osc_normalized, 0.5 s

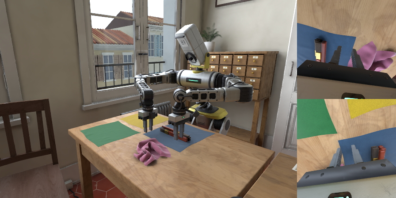R 499 -45 774, 0 0 -100, -100 3 0, 31. L 502 178 805, 0 0 -100, 100 -3 0, 32. Base. Camera 1200 690 1210, -67 -70 -24, -72 69 -1

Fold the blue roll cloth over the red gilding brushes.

[0.000, 0.006, -0.101, 0.000, 0.000, 0.000, 0.44, 0.046, 0.047, -0.280, -0.004, 0.004, 0.013, 0.43, 0.000, 0.000, 0.000]
